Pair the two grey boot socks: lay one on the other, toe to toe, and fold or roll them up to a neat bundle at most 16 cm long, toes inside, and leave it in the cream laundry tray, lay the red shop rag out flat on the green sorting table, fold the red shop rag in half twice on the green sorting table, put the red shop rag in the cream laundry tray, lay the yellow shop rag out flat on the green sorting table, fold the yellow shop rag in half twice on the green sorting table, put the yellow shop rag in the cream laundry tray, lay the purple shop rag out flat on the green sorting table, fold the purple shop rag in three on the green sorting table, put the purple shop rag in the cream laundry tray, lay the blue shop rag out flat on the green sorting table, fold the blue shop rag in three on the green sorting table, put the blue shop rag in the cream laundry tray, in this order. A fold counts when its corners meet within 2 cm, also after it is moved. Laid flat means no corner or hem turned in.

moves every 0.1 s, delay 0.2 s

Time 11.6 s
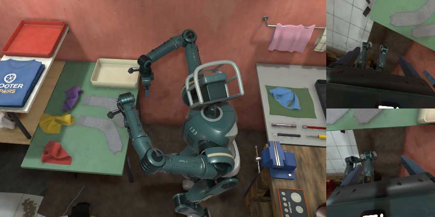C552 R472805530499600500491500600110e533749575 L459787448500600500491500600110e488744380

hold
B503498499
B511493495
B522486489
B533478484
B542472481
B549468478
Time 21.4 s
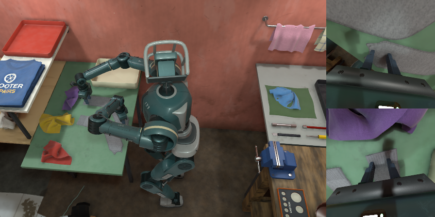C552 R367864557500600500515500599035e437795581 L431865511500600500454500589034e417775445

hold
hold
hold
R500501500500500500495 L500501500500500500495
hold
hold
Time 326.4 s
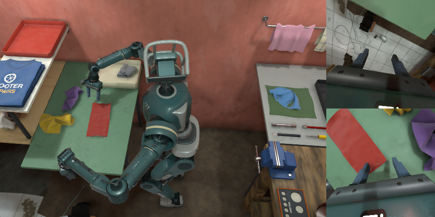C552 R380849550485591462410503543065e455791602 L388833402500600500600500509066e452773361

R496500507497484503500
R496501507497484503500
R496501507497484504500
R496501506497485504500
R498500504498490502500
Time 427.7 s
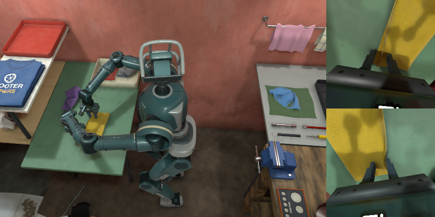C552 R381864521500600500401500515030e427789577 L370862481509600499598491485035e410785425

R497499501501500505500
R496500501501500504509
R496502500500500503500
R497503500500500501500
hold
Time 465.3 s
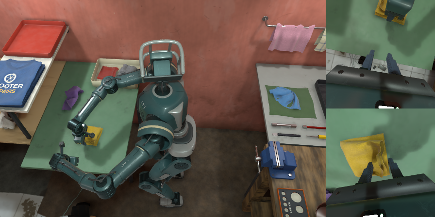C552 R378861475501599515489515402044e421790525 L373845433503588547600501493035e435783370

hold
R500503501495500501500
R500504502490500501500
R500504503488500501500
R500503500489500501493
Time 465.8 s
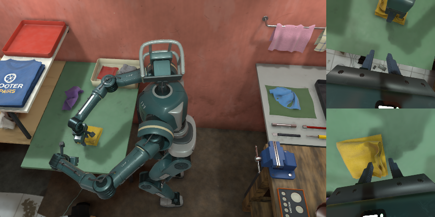C552 R378861474501600508489508401044e420790529 L373845433503588547600501493035e435783370

R500503498493500501500
R500502497497500501485
R499501495
R499500493500500500493
R499500491
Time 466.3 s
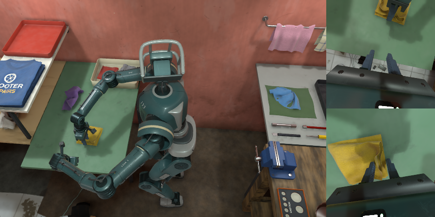C552 R377863474499600493489493401029e419793538 L373845433503588547600500493035e435783370

R499501490501500500493
R499501491
R499499493500500500500
R499494495500502500500
R499489495502505499497
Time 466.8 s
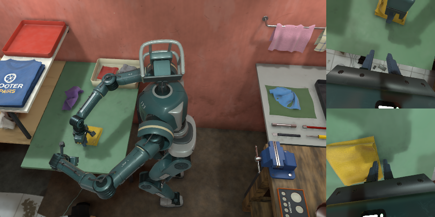C552 R377863469499600494489493401015e420793533 L373845433503588547600500493035e435783370

R499486496503506499500
R500487498502507500500e498489494
R501491503501511500500
R501496509500515500500
R502499516500517500500
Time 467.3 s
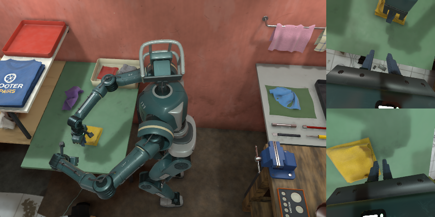C552 R377858467499600496480496402012e420790529 L373845433503588547600500493035e435783370

R503500522500517500500
R505500526500517500500
R505500528500517501503
R505500527500517501500e501495529
R504500524499517500500e502496526
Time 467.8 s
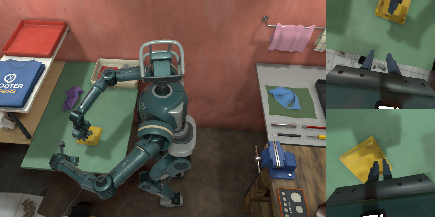C552 R378857476498600497452496412012e419789540 L373845433503588547600501493035e435783370

R503500518499517500500e502498519
R502502512500516500503e502500512
R501511506500510500495e501504504
R500520502
R500520500
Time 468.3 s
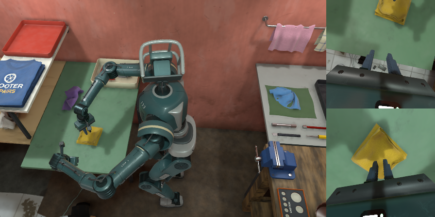C552 R380857487496600496428494431016e419787552 L373845433503588547600501493035e435783370

R500514500
hold
R500502499500500500507
R499502498
R497501498500500500514
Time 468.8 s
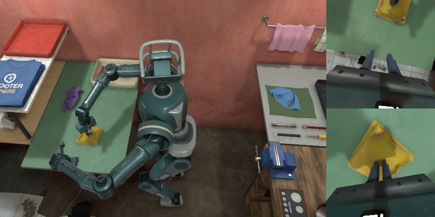C552 R380864488496600496426495433010e420791552 L373845433503588547600501493035e435783370

R497501498
R497501498500500500507
R497501497
R497501497500500500507
R497501497501500499500
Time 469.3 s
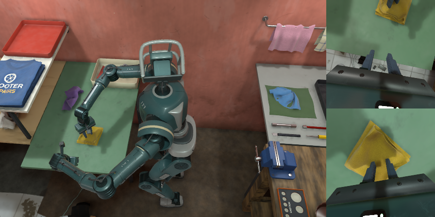C552 R379864487496600496425495434032e420791550 L373845433503588547600501493035e435783370

R497502497501500499507
R496501497
R497501498500500500507
R497501497
R497501497500500499507
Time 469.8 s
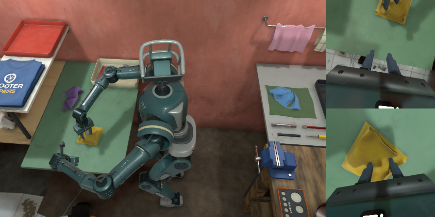C552 R377864485497600498425496434046e419792547 L373845433503588547600501493035e435783370

R497501497
R497501497500500500507
R496501497
R496501497500499500508
R496501496
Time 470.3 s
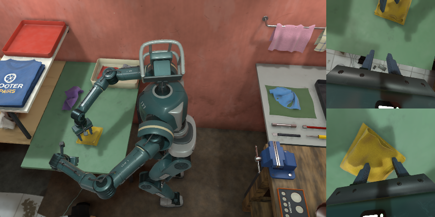C552 R376864484498600498425497434066e419792544 L373845433503588547600501493035e435783370

R496501496500500500507
R497501497
R497501497500500500507
R497501497
R497502497501500499508
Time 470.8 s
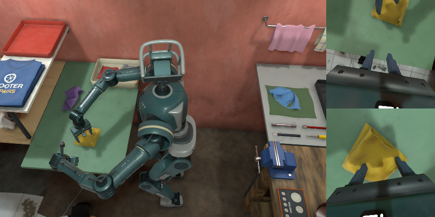C552 R374864483498600498425497434080e419792541 L373845433503588547600501493035e435783370

R497502497
R497501497500500500500
hold
hold
hold
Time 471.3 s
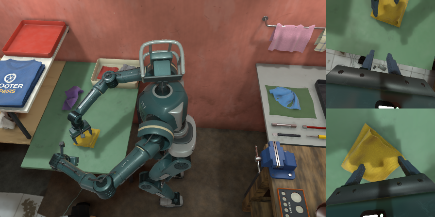C552 R372864481498600499425498434094e419793538 L373845433503588547600501493035e435783370

R500498500 L500500500500500500507
R500494500 L500500500500500500514
R499490500
R500488500500500500495 L500500500500500500516
R501486500
R501485501501501499495 L500500500500500500518
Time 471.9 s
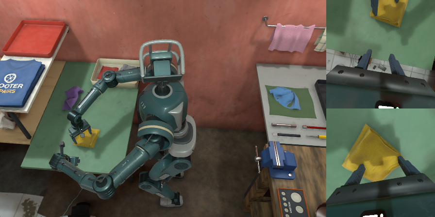C552 R372862481498600499425498434095e419792538 L373845433503588547600501493049e435783369

R503485500
R504483499501501499496e500488503 L500500500500500500518
R505482500e500486505
R505482501
R504489500
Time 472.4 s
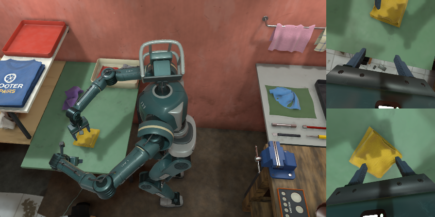C552 R373854481499600500425499434081e419787539 L373845433503588547600501493085e435783369

hold
R500500500
hold
R500499501500501500497
R501500504500507500500
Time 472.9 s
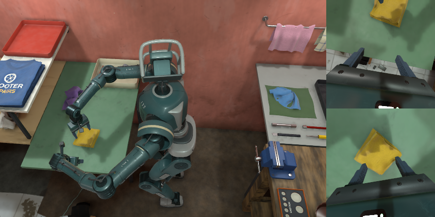C552 R375849481500600500424500435081e418784541 L373845433503588547600501493090e435783370

R502500507500514500500
R502500509500517500500
R502500509500518500496
R502501509500518500500
R503501508500517500500
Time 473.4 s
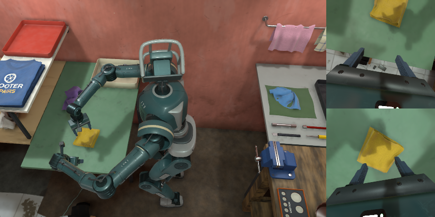C552 R375849484500600500413500451074e419784544 L373845433503588547600501493090e435783370

R502500508500517500500
R502500507500517500496e501496508
R502500508500518500500
R502500508500518500500
R502501507500517500500
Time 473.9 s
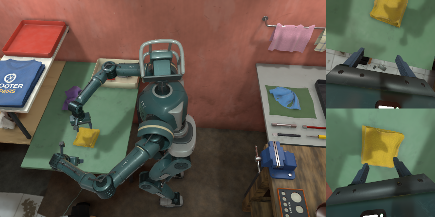C552 R376849488500600500402499481070e419784549 L373845433503588547600501493090e435783370

R502501506500517500496
R502500506500517500500
R502500506500517500500
R501501506500517500500
R501501505500517500496e501497505
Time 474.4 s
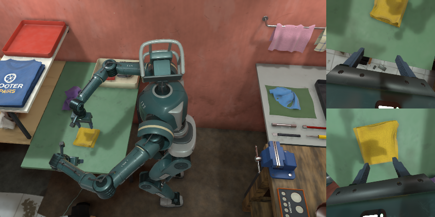C552 R377849492499600500401499514066e419784553 L373845433503588547600501493090e435783370

R501501504500517500500
R501500504500517500500
R501501504500518499500
R501501504500518500496
R500501503500517500500
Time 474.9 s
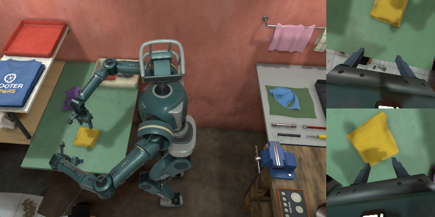C552 R378849494500600500410500544062e420783555 L373845433503588547600501493090e435783370

R500501502500517500500
R501501501500517500500
R501501501500517500497
R500501500500517500500e500497500
R500501500500517500500
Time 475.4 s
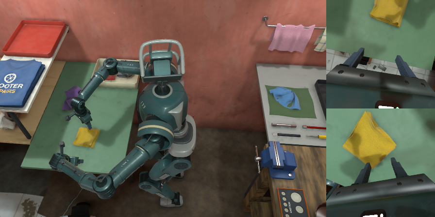C552 R378850496500600500429500571055e420784556 L373845433503588547600501493090e435783370

R500502499499517500500
R500503500499518500500
R500504500499518500500
R500504500499517500497
R500505500498517500500
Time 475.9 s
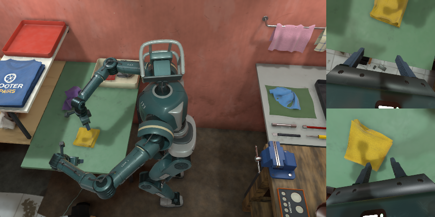C552 R378851496500600499456501590055e420784557 L373845433503588547600501493090e435783370

R500506500498517500500
R500507500499517499500
R500507499499517499500e501501501
R500507499499517500500
R500506500499516500500
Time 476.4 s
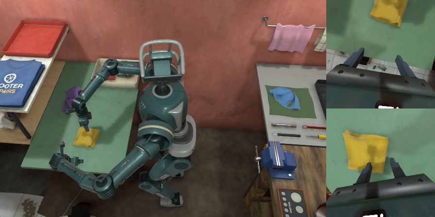C552 R378854495500600496486504599052e420786558 L373845433503588547600501493090e435783370

R500504500499510500500
hold
R500500500
hold
R500501500500501500497
R500504500500507500500
R500507500500512500500
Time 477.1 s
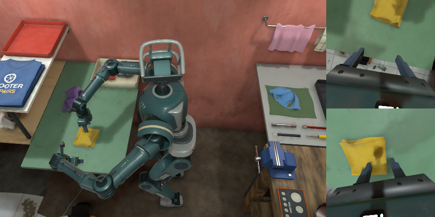C552 R378856495499600495505505600052e421787558 L373845433503588547600501493090e435783370

R500509500500509500500
R500511500
R500512500
R500511500
R500510500
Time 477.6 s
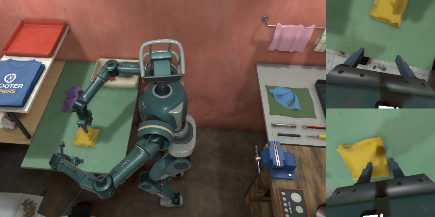C552 R378860495499600495517505598049e421789558 L373845433503588547600501493090e435783370

R500508500
R500506500
R500504500
hold
R500503500500500500495
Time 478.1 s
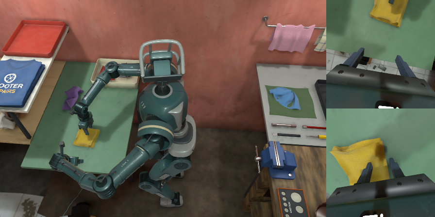C552 R378865495499600495517505598048e421792557 L373845433503588547600501493090e435783370

R500503499
R500503498499500499492
R500503498
R500503498500500500494
R500503497500500500500
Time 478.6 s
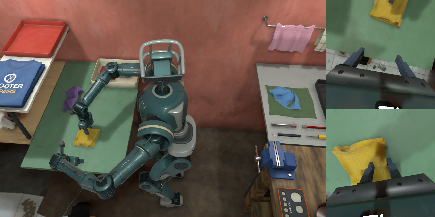C552 R378865495499600493517507598038e421792557 L373845433503588547600501493090e435783370

R500503497499500500495
R500503497
R500503498499500500494
R500503497499500500500
R499503497498501500495
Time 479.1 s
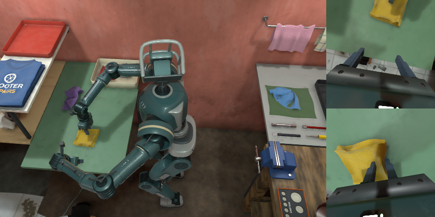C552 R378865493498600492517509598024e421793557 L373845433503588547600501493090e435783370

R499503496498500500500
R500503497497500500494
R500503496497500500500
R500503497496500501495e501499505
R500503497495500501500e502501507
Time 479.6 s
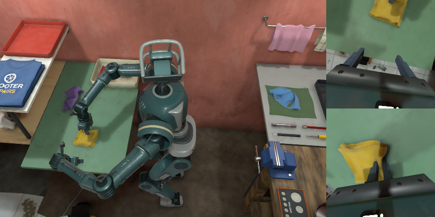C552 R377865491498599487517513598013e421794557 L373845433503588547600501493090e435783370

R500503497494500501500
R500503497496500500494
R500504497498500500494
R500504499
hold
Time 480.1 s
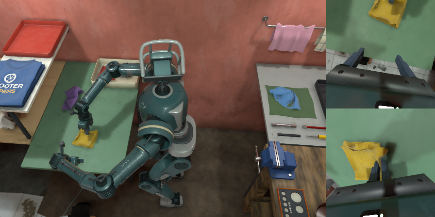C552 R377864490496598480517520597007e422794560 L373845433503588547600501493090e435783370

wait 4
R500498500499500499500
R500491500498500499500
R500485501498500499500
R501480501498500499500
R501475503497499499500
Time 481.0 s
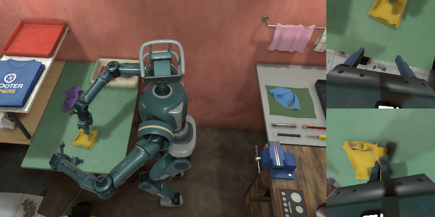C552 R377863490497598478517522596004e422794561 L373845433503588547600501493090e435783369

R502472507497499500500
R503469511498498501500e504482517
R503468514498498501500
R503472518498498500500
R504477523
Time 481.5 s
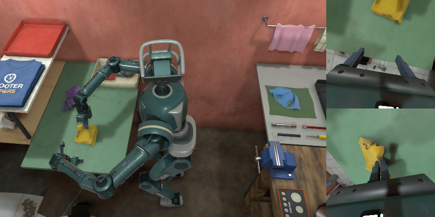C552 R378849493498596474515526595004e423788567 L373845433503588547600501493090e435783369

R505480530499499500500
R507482535498498500500
R507485539498498501500
R507489540
R507494539499499500500e521495528
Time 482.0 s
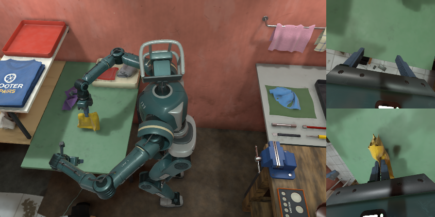C552 R380837507498596471512529595004e429783580 L373845433503588547600501493090e435783369

R507498538 Le500498500
R507500539500499500500
R508500541500499500500
R508501542500499500500
R508500542500499500500
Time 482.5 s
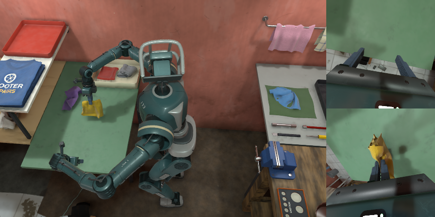C552 R384833528497595469510531595004e440781595 L373845433503588547600501493090e435783370

R508500541500499500500
R508500540500499500500
R506500537500499500500
R505501534500499500500
R504501529
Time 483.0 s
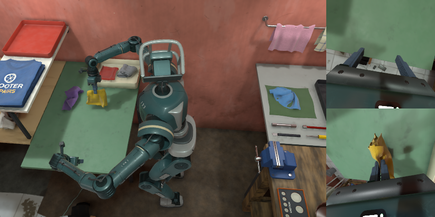C552 R388833550497595469508531595004e453782606 L373845433503588547600501493090e435783370

R503501526
R502501524
R501501521
R501501519
R501501515
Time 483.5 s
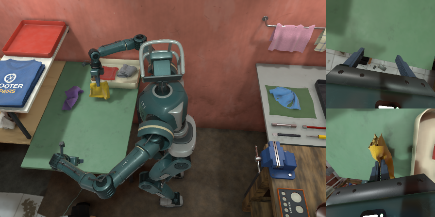C552 R390834566498595469507531595004e461783610 L373845433503588547600501493090e435783370

R501501509
hold
hold
R500500500
hold
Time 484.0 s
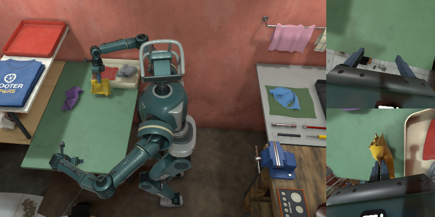C552 R390834572498595469507531595004e463783611 L373845433503588547600501493090e435783370

hold
hold
hold
hold
hold
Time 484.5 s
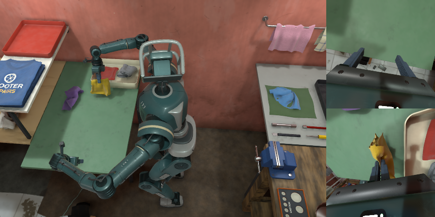C552 R390834572498595469507531595004e463783611 L373845433503588547600501493090e435783370

hold
hold
hold
hold
R501501511
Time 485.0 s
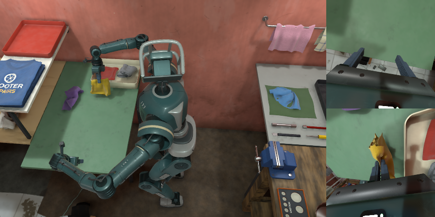C552 R390834572498595469507531595004e463783611 L373845433503588547600501493090e435783370

R502502522499500500500
R502502527498500500500
R502503525498499500500
R502504524498500500500
R502506523498500500500e504499502
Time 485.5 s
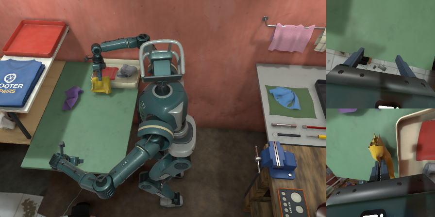C552 R391835580498595468507532594004e465783612 L373845433503588547600501493090e435783370

R502509522498500501500e504499502
R501512521498500501500
R501516520498500500500
R501517520
R502516519501500500500
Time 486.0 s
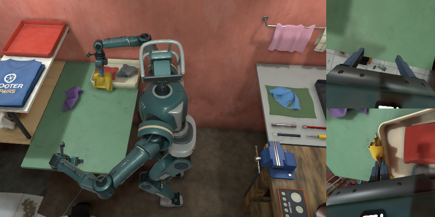C552 R392839592497593464507536593004e468784613 L373845433503588547600501493090e435783370

R502514519502500500500
R502513519504500500500
R501512519505500500500
R501511520508500499500
R502510521510500499500
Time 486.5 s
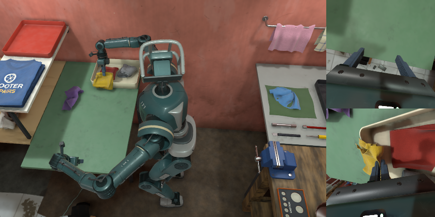C552 R393847602497594466507534594004e468786613 L373845433503588547600501493090e435783370

R501508521511500499500
R502506522512500499500
R501506522514500499500
R502506523514500499500
R501505522514500499500
